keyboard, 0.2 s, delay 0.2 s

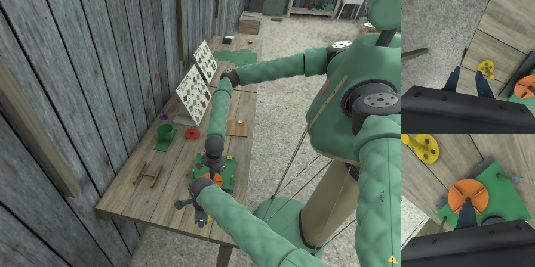R 70 849 660, 1 100 0, -78 0 62, 0. L 15 824 420, 0 100 1, 6 -1 100, 36. Base. Camera 944, 1 66 75, 100 -2 0

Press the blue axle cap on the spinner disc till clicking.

R> d2 r16 w13 z30 L> d1 r1
